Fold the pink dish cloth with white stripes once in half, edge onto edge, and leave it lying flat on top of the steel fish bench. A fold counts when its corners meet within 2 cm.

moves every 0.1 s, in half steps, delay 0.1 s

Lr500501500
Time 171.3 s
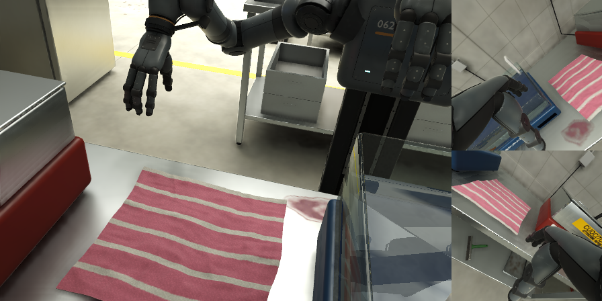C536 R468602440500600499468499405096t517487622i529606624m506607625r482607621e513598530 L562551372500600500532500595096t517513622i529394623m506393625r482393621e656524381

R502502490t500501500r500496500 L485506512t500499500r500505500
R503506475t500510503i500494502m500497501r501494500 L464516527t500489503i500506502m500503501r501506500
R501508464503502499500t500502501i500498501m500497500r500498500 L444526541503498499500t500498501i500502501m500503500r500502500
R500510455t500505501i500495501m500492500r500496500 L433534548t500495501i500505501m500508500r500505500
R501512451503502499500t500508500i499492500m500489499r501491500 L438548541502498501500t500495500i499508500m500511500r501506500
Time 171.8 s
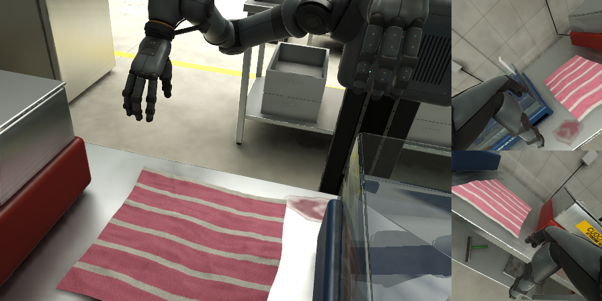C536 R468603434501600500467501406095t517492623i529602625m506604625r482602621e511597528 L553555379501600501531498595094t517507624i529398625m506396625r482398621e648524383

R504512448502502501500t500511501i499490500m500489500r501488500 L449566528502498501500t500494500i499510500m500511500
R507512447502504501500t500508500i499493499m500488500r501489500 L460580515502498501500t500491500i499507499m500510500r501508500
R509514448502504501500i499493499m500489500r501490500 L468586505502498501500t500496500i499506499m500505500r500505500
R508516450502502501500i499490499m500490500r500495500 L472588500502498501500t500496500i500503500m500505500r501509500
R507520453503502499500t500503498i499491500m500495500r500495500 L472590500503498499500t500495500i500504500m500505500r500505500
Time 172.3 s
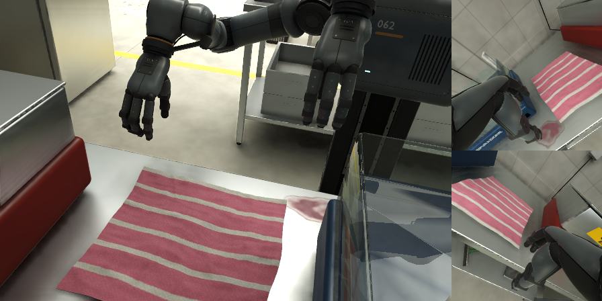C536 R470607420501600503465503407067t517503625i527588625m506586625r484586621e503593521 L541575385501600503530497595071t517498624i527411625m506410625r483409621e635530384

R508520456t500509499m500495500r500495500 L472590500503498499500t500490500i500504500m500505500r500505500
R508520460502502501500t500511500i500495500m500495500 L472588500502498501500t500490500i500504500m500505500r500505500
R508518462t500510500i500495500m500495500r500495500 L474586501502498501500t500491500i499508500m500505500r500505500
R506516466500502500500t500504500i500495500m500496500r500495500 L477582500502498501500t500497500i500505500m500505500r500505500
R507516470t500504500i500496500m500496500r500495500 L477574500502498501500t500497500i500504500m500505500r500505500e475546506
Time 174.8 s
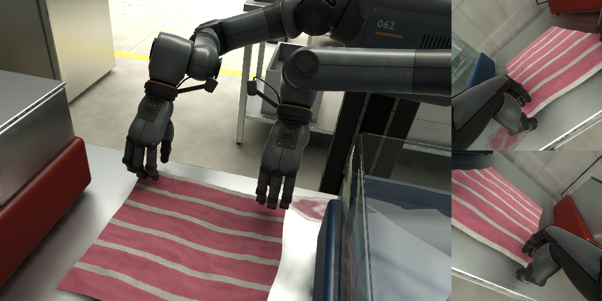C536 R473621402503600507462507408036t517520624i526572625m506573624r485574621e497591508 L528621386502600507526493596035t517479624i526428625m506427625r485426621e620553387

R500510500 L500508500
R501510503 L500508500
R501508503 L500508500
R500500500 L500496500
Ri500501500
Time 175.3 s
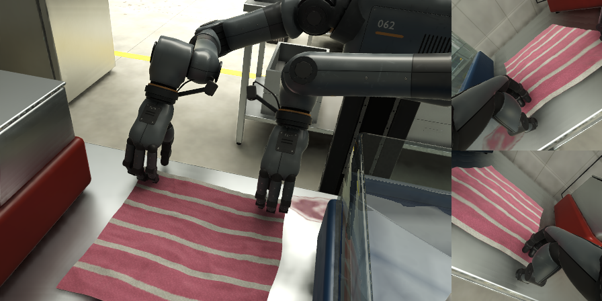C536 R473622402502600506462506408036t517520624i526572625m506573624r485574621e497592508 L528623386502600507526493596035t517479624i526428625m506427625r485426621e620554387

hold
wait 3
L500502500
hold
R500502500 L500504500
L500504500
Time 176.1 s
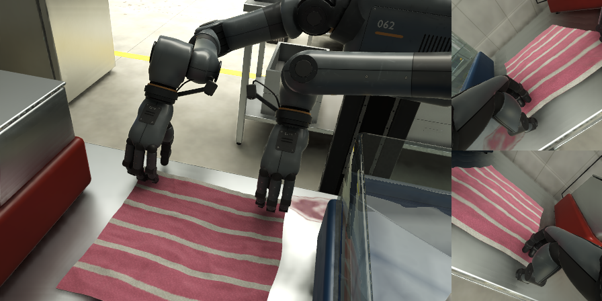C536 R473622402503600506462507408036t517520624i526573625m506573624r485574621e497592508 L528622386502600507526493596035t517479624i526428625m506427625r485426621e620554387

R500504504 L501504503
R503504510 L503504510
R506504519 L505504521
R509504529 L508502531
R512502536 L511502538
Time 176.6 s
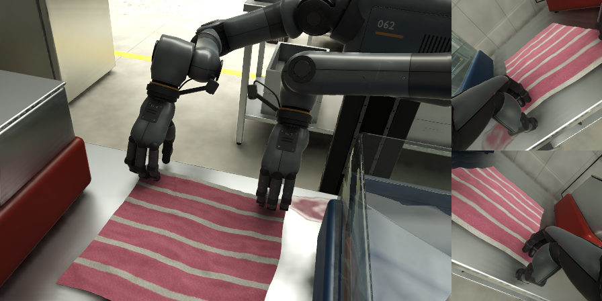C536 R474622405502600506462506408036t517520624i526574625m506573624r485574621e498592510 L529623389502600507526493596035t517479624i526428625m506427625r485426621e620554387

R514502543 L513504545
R513502545i500500499 L514504548
R514502543i500499499 L514504548
R511500538 L512502543
R509500529 L509502533
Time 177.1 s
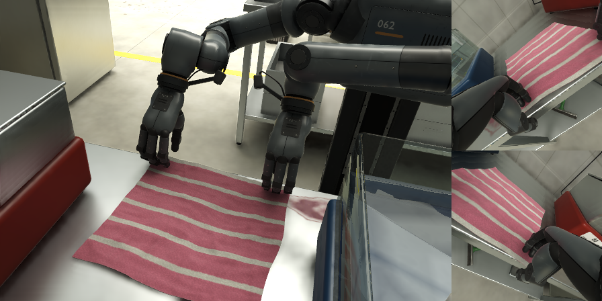C536 R477622416502600506462507408036t517520624i526573624m506573624r485574621e503594520 L533624401501600507526493596035t517479624i526427625m506427625r485426621e619553388

R506502519i500500501 L507502522
R505502510 L504502512i500499500
R502502505 Li500499499m500500499
R499504502
L500502500500500500500
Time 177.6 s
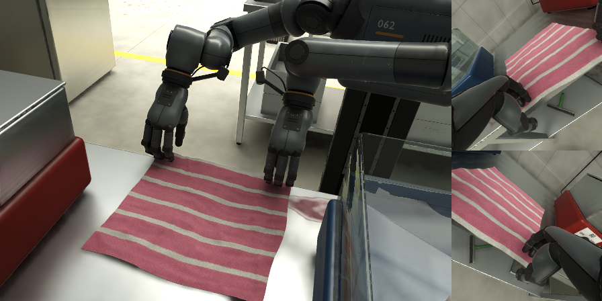C536 R479622420502600506462506408036t517520624i526573625m506573624r485574621e507595524 L534624406502600507526493596035t517479624i526427624m506427624r485426621e618553389

hold
Lm500500501
R500504500497500501500 L500500500496500500500
R499500502490498503500 L499498502489500502500i500500501
R499500504483498506500 L499496502481500506500
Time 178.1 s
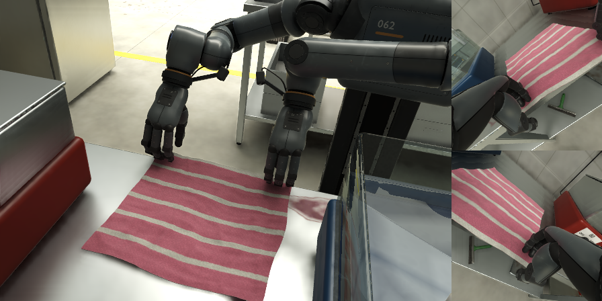C536 R479622420501600504462504408036t517520624i526572625m506573624r485574621e507595525 L534624406501600504526496596036t517479624i526426624m506427625r485426621e618552389

R500504504475500510500 L500498500474500507500
R504506506470500512500 L501504498467500507500i500501500
R505508504467500514500 L499508497465500508500
R503508503465500515500 L499510497464498510500
R503510503465500515500 L500512496464500510500e474510524
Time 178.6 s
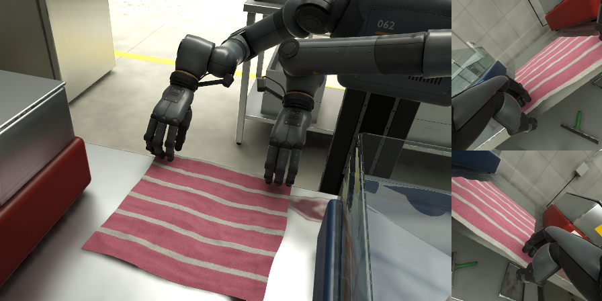C536 R478623420491597478463476410036t517520624i526573625m506573624r485574621e521603533 L534625404494597477526524594035t517479624i526427625m506427625r485426621e613548394

R503512503467500514500 L500512496464500510500e478530520
R502512501470498512500 L500512500469500510500e481538516
R502512501475498510500 L500510500474500507500e487536512
R501510503483500506500e524502505 L500508500482500504500e490530509
R501506503488502504500e522506504 L501506503489500502500e493520506
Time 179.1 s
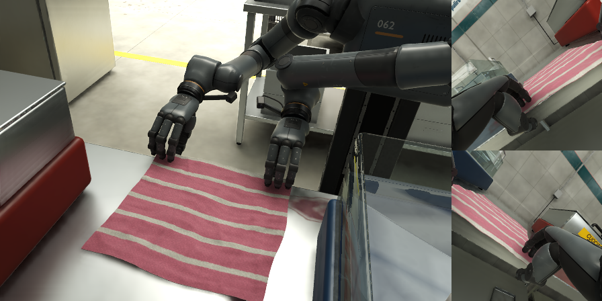C536 R478626420480586453468449420036t517520624i526573625m506573624r485574621e538610538 L533627403486586450523552583035t517479624i526427625m506427625r485426621e607555399

L502504501495500502500
hold
L500500500
hold
hold
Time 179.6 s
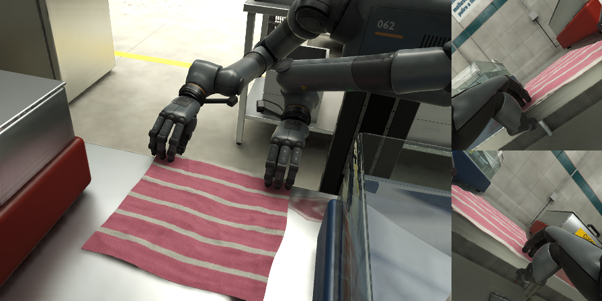C536 R478626420479584449468445423036t517520624i526573625m506573624r485574621e541611539 L533628403485584447522555581035t517479624i526427625m506427625r485426621e606558400

R500500500
R501502498 L501502498
R499502497
R499502497
R498504499 L501502498
R500504500
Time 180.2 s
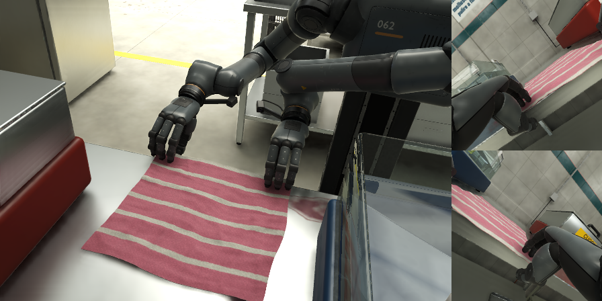C536 R478626420479584449468445423036t517520624i526573625m506573624r485574621e541611538 L533628403485584447522555581035t517479624i526427625m506427625r485426621e606558400

L500502500
L500502504
L501504509
L502504511
R499504497m500499501 L503504510m500502499
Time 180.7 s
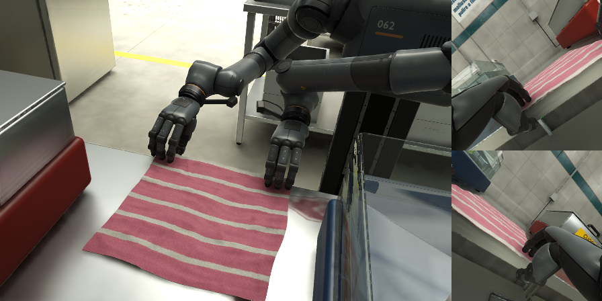C536 R478626420479583449468445423037t517520624i526573625m506574624r485574621e541611538 L533628404485584447522555581036t517479624i526427625m506425625r485426621e606558400

L502506507
R500504500i500499499m500498500
hold
L500506500501500498500m500504500
Ri500500501
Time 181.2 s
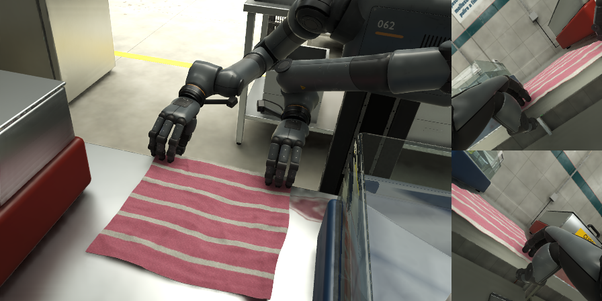C536 R478626420479583449468445423036t517520624i526572624m506574625r485574621e541611538 L534628405485583447522555580037t517479624i526426625m506425625r485426621e606558401

Rm500497500 Li500502499m500505499
Rt500503500i500498501m500496500r500497500 L501502498t500499500i500501500m500502500r500503500
R499502497t500505499i500498499m500498499r501494500 L499498497t500495499i500503499m500502499r500505500e505504491
R497500497t500502499i500497499m500497499r500499500 L500494496t500499500i500501500m500502500r500501500e508506490
R497500497t500501500m500498500r500496500 L500494496t500497500i500504500m500505500r500503500e507504492
R499498497t500504500i500496500m500498500r500496500 L499494497t500497500r500504500e503500497
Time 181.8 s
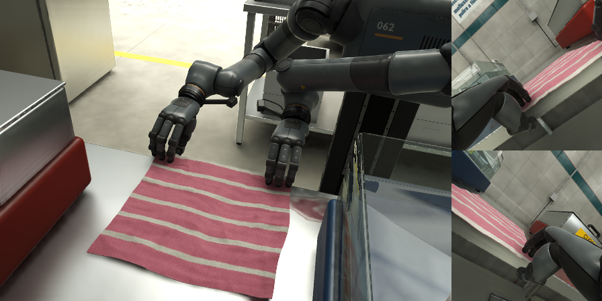C536 R478626419479584449468445423031t517524623i526571624m506573624r485570621e540612538 L534628405486584447522555581033t517476623i526428624m506426624r485430621e606559400

R501498498t500502500i500498500m500497500 Lt500496500i500504500m500505500e500500500
R499498497t500504500i500497500m500495500r500495500 L500498500t500496500i500504500m500505500r500505500
R498496495t500503500i500496500m500495500 L499496497t500496500i500504500m500505500
R498496495t500503500m500495500r500495500 L498496495t500496500i500504500m500505500r500505500
R500496496t500503500i500496500m500494500 L500496496t500496500i500504500m500505500
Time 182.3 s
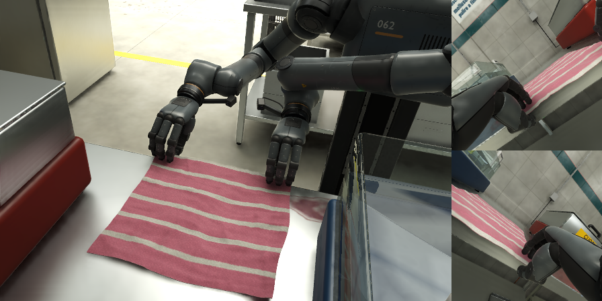C536 R478625419479584449468445423023t517528623i525567624m506568625r486564621e540611537 L534627404486584447522555581021t517472624i525433625m506434625r486436621e607559399

R500496496t500503500i500496500m500495500r500495500 L500496496t500496500i500504500m500505500r500505500
R499496497t500504500i500496500m500494499 L500496496t499496500i500504500m500505500
R499496497t499504500i500496500m500494499r501494500 L500494496t499496500i500505500m500506500r500505500
R499494497t499504500i500496500m500495500r501494500 L501494498t500496500i500505500m500506500r500505500
R500494500t500504500i500496500m500495500r501494500 L500494500t500496500i500505500m500506500r500505500
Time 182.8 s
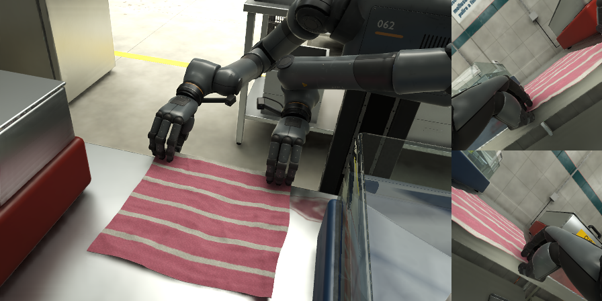C536 R477624418479584450468445423011t517532623i525561624m506560624r487557621e539612536 L533626403486584447522555581008t517466624i525440625m506442625r486442621e607558399

Rt500504500i500496500m500495500r501494499 Lt500495500i500505500m500506500r501506500
Rt500504500i500496500m500495500r500495499 Lt500495500i500505500m500506500r501506500
Rt500504500i500496500m500495500 Lt500495500i499505500m500506499r500505500
Rt500504500i500495500m500495500r500498500 Lt500494500i499506500
Rt500505500i500495500m500494499 Lt500492499i499506498m500502498
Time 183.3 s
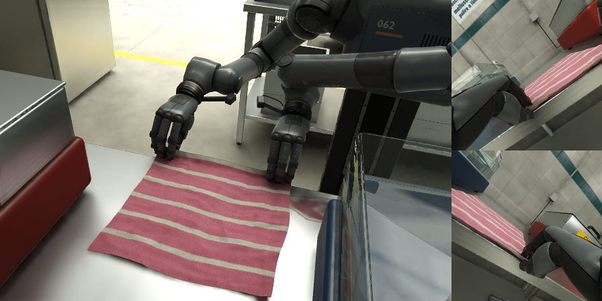C536 R477623418479584449468445423000t517538624i524555625m506553625r487548621e538612536 L533625403486584447522555581000t517462624i524446625m506449626r487451621e607557399

Rt500506500i499494499 Lt501492497m500505498
Rt500507500i499494499m500498499 Lt501488496i499507498m500506498
Rt501507498m500496499
Rt501513495i499491497m500493497 Lt501486496
Rt502518493i499488495m500491496 Lt502485495i499507497
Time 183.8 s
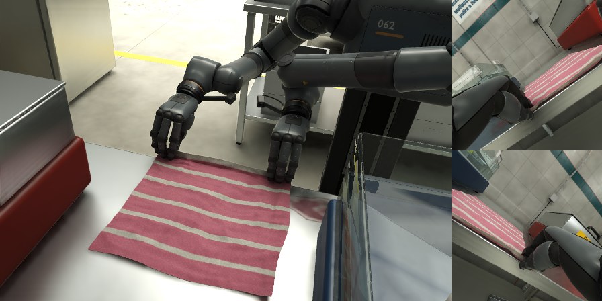C536 R477623418479584449468445423000t516539625i524553626m506552626r487547621e538611537 L533625403486584447522555581000t516462625i524449625m506450626r487452621e607557399

Lt502485495i499508497m500506497
Ri499489496 Lt502484495i499509497
Lt502483495
R498494499505500498500 L501492498504500500500t502482494i499510496m500507496
R499476497513500494500m500493497 L501472498511500498500i499510496
